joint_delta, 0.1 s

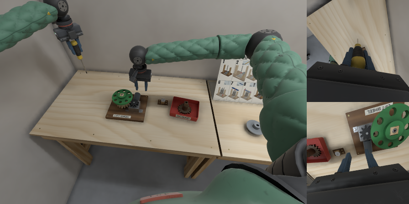R joints 83 44 -96 112 -100 81 -86, 709 -141 164, 1 0 -100, 42 91 0, 42. L joints 85 31 -78 80 -96 98 76, 923 148 332, 0 0 -100, 47 -88 0, 29. Torso joints 764. Base. Head -18 49. Camera 141 -25 719, 61 -20 -76, -31 -95 0

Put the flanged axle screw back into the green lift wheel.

R484555493509485483458500 L500500500499500500499472 B500500500 E501500
